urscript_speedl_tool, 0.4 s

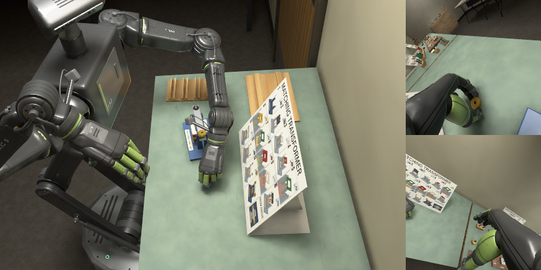R -227 735 539, 0 100 0, 98 0 -19, 96, tips 15 -12 123, 21 106 124, 4 106 125, -13 107 122, -28 104 102. L -58 1217 828, 0 100 0, 33 0 94, 23, tips 15 -28 124, 23 -66 125, 6 -66 125, -10 -40 65, -21 -39 59. Base. Camera 1234, -5 77 64, 100 6 0

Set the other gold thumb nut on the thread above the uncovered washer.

speedl(in_tool([0.000, 0.000, 0.000, 0.00, 0.00, 0.00]), a=5) # right
rq_move(0) # right
set_thumb([0.000, 0.000, 0.000]) # right
set_index([0.000, 0.000, 0.000]) # right
set_middle([0.000, 0.000, 0.000]) # right
set_ring([0.000, 0.000, 0.000]) # right
set_little([0.000, 0.000, 0.000]) # right
speedl(in_tool([0.000, 0.000, -0.026, 0.00, 0.00, 0.00]), a=5) # left
rq_move(236) # left
set_thumb([-0.001, -0.003, 0.002]) # left
set_index([0.001, 0.009, 0.000]) # left
set_middle([0.000, 0.007, 0.000]) # left
set_ring([0.000, 0.000, -0.006]) # left
set_little([0.001, 0.000, -0.006]) # left
set_base([0.000, 0.000, 0.000])
